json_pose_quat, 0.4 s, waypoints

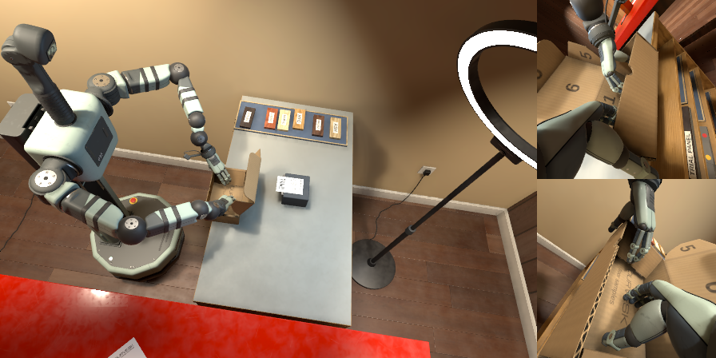R 575 -49 875, 0 0 -100, 35 94 0, 60, tips 12 6 106, 17 76 106, 3 81 105, -10 82 102. L 524 96 890, 16 1 -99, -73 67 -11, 81, tips 12 11 103, 18 -89 104, 3 -90 106, -11 -90 102. Base. Camera 756 -631 2179, -1 50 -86, 99 14 7
{"right": {"position": [0.575, -0.049, 0.875], "rotation": [0.001, 0.176, 0.984, -0.001], "gripper": 0.060, "thumb": [0.012, 0.006, 0.106], "index": [0.017, 0.076, 0.106], "middle": [0.003, 0.081, 0.105], "ring": [-0.010, 0.082, 0.102]}, "left": {"position": [0.524, 0.096, 0.890], "rotation": [0.075, -0.405, 0.911, -0.025], "gripper": 0.081, "thumb": [0.012, 0.011, 0.103], "index": [0.018, -0.089, 0.104], "middle": [0.003, -0.090, 0.106], "ring": [-0.011, -0.090, 0.102]}, "base": [0.000, 0.000, 0.000]}

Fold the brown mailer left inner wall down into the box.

{"right": {"position": [0.571, -0.054, 0.856], "rotation": [-0.005, 0.180, 0.984, -0.011], "gripper": 0.069, "thumb": [0.013, -0.001, 0.105], "index": [0.017, 0.080, 0.106], "middle": [0.003, 0.080, 0.105]}, "left": {"position": [0.543, 0.122, 0.891], "rotation": [0.158, -0.211, 0.964, -0.026], "thumb": [0.013, 0.010, 0.103], "index": [0.018, -0.082, 0.105], "middle": [0.003, -0.087, 0.106], "ring": [-0.010, -0.089, 0.102]}}
